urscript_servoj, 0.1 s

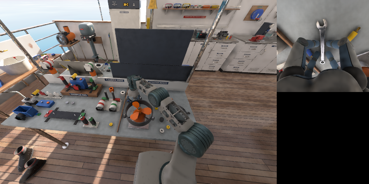R joints 22 -67 70 37 0 74 -154, 600 319 26, 0 0 -100, -94 -33 0, 36, tips 0 -28 158, 28 0 158, 0 27 158, -27 0 158. Torso joints 584. Base. Head 9 45. Camera 20 176 738, 70 11 -71, 16 -99 0
servoj([0.3921, -1.1704, 1.2131, 0.6433, -0.0059, 1.2857, -2.6945])
rq_move(198)
set_thumb([0.000, -0.028, 0.158])
set_index([0.028, 0.000, 0.158])
set_middle([0.000, 0.027, 0.158])
set_ring([-0.027, 0.000, 0.158])
set_torso([0.584])
set_base([0.000, 0.000, 0.0000])
set_head([0.1620, 0.7850])

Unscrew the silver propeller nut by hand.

servoj([0.3831, -1.1600, 1.1775, 0.6455, -0.0077, 1.3191, -2.6941])
rq_move(200)
set_thumb([0.000, -0.027, 0.158])
set_ring([-0.026, 0.000, 0.158])
set_base([0.000, 0.000, -0.0002])
